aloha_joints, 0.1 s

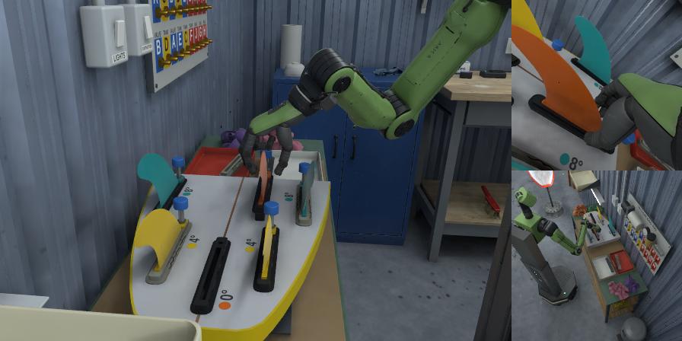R joints 9 28 115 -96 43, 490 -355 164, 1 -6 -100, 75 -66 5, 34, tips 15 22 124, 24 72 125, 6 71 125, -10 40 66. Torso joints 778. Base. Camera 999 312 485, -55 -75 -36, -81 58 1
[0.159, 0.492, 2.010, -1.668, 0.755, 0.36, 0.015, 0.022, 0.124, 0.024, 0.072, 0.125, 0.006, 0.071, 0.125, -0.010, 0.040, 0.066, 0.778, 0.000, 0.000, 0.000]

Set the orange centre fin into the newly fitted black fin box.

[0.131, 0.488, 1.980, -1.609, 0.772, 0.36, 0.015, 0.022, 0.124, 0.024, 0.072, 0.125, 0.006, 0.072, 0.125, -0.010, 0.040, 0.066, 0.778, 0.000, 0.000, 0.000]
